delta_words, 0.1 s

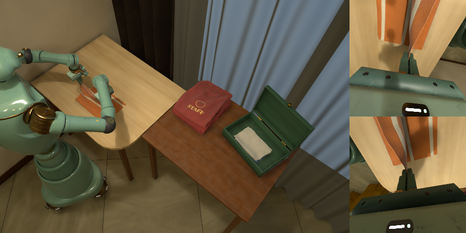R -407 1468 1035, -1 100 0, 66 1 76, 2. L -604 1468 1198, 0 100 -1, -66 -1 -75, 2. Base. Camera 1615, 1 84 54, 100 -2 0

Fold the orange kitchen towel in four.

R right 18 down 19 away 23 tipaway 0 close 2 L right 18 down 19 away 22 close 2 B500500500
